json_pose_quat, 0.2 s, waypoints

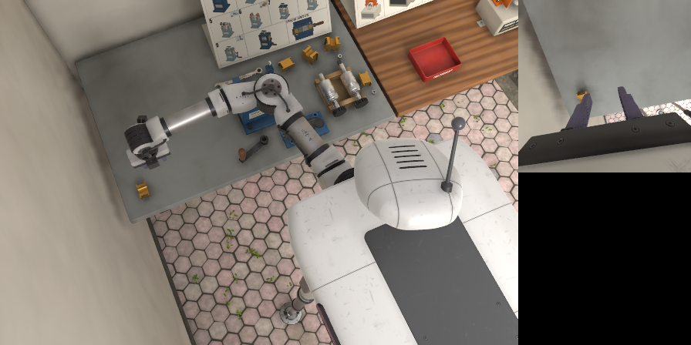R 641 431 114, 11 -1 -99, 0 -100 1, 48. Base. Camera -6 351 1587, 31 -12 -94, -39 -92 -1
{"arm": {"position": [0.641, 0.431, 0.114], "rotation": [0.005, 0.999, -0.001, 0.054], "gripper": 0.048}, "base": [0.000, 0.000, 0.000]}

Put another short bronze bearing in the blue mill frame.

{"arm": {"position": [0.608, 0.482, 0.088], "rotation": [0.005, 0.998, -0.001, 0.068]}}
